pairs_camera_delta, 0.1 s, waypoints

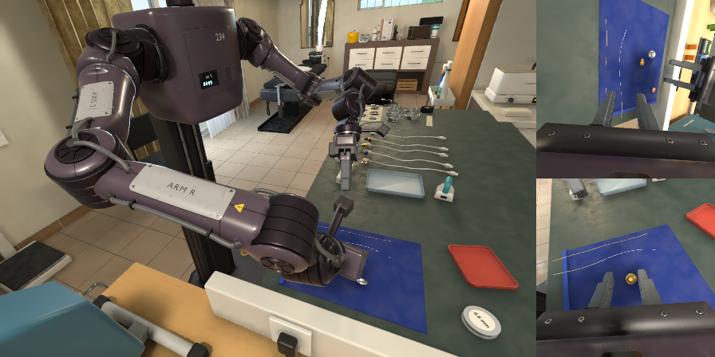R 162 148 526, 52 18 84, 79 26 -55, 35. L 201 19 650, -6 99 -9, -39 -10 -92, 30. Base. Camera 500, -8 -85 -53

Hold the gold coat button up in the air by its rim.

R: position x=+6 y=+13 z=+3 rotation rx=-0.3 ry=+0.0 rz=+0.3 | L: position x=-7 y=+29 z=+3 rotation rx=+1.1 ry=-4.2 rz=+4.7 | base forward=+1 left=+0 turn_left=+0.0
